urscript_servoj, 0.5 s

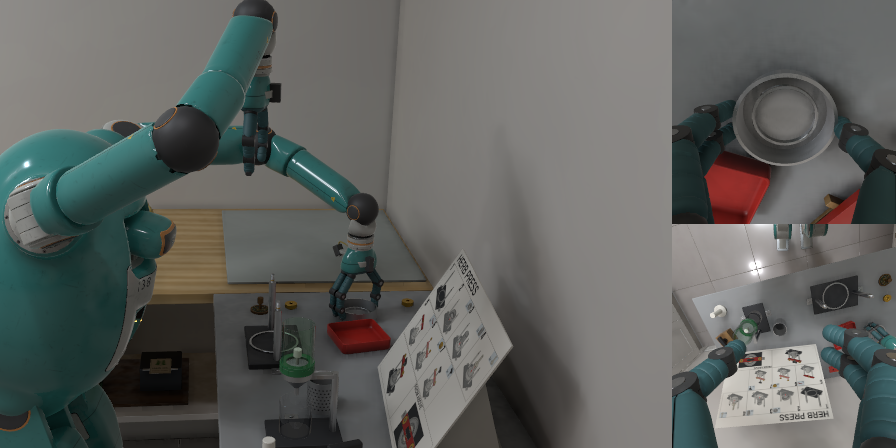R joints 125 56 -57 96 125 -115 -9, 357 -107 1261, 0 0 -100, 0 100 0, 71, tips 0 -45 146, 12 43 147, -12 43 147. L joints 86 57 -87 75 -87 71 76, 556 283 825, 0 2 -100, 77 64 1, 85, tips 0 53 146, 12 -49 147, -12 -49 147. Torso joints 467. Base. Camera 528 -1605 1655, -1 95 -32, 100 3 5
servoj([2.1814, 0.9852, -0.9942, 1.6838, 2.1783, -2.0156, -0.1607]) # right
rq_move(112) # right
set_thumb([0.000, -0.045, 0.146]) # right
set_index([0.012, 0.043, 0.147]) # right
set_middle([-0.012, 0.043, 0.147]) # right
servoj([1.5054, 1.0003, -1.5109, 1.3119, -1.5162, 1.2350, 1.3260]) # left
rq_move(83) # left
set_thumb([0.000, 0.053, 0.146]) # left
set_index([0.012, -0.049, 0.147]) # left
set_middle([-0.012, -0.049, 0.147]) # left
set_torso([0.467])
set_base([0.000, 0.000, 0.0000])

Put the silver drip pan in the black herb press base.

servoj([2.1813, 0.9855, -0.9941, 1.6846, 2.1787, -2.0154, -0.1601]) # right
set_thumb([0.000, -0.044, 0.146]) # right
set_index([0.012, 0.044, 0.147]) # right
set_middle([-0.012, 0.044, 0.147]) # right
servoj([1.5624, 1.0728, -1.4939, 1.4589, -1.5055, 1.2941, 1.4111]) # left
rq_move(115) # left
set_thumb([0.000, 0.031, 0.144]) # left
set_index([0.012, -0.030, 0.145]) # left
set_middle([-0.012, -0.031, 0.145]) # left
